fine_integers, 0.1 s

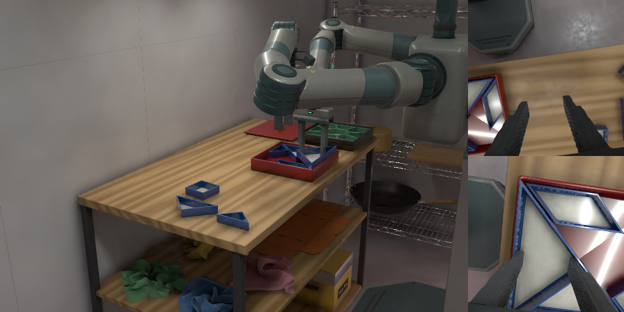R 428 73 58, 0 0 -100, 100 -1 0, 68. L 416 321 227, 0 0 -100, 0 100 0, 53. Base. Camera -256 1650 637, 51 -80 -33, -85 -53 -1
42795,7288,5826,22286,22097,-30,6764,41620,32121,22748,6,31416,3,5254,0,0,0

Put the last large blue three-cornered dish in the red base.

42802,7320,3843,22294,22096,-27,7523,41640,32121,22737,8,31417,26,5255,3,4,2
